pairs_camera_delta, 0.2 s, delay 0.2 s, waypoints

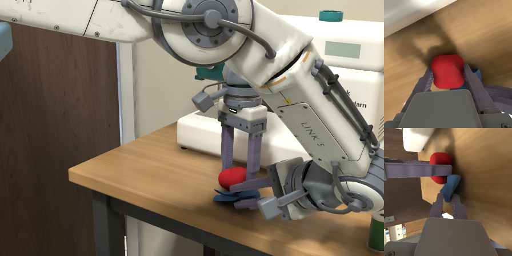R 78 110 780, -54 20 82, 27 96 -6, 15. L 83 88 850, -1 94 33, 61 27 -75, 52. Camera 1148, 1 -94 -33

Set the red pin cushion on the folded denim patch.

R: position x=+23 y=-20 z=-76 rotation rx=+0.1 ry=+0.0 rz=-0.1 | L: position x=+0 y=+0 z=+0 rotation rx=+0.3 ry=+0.2 rz=-0.4 grip=-1
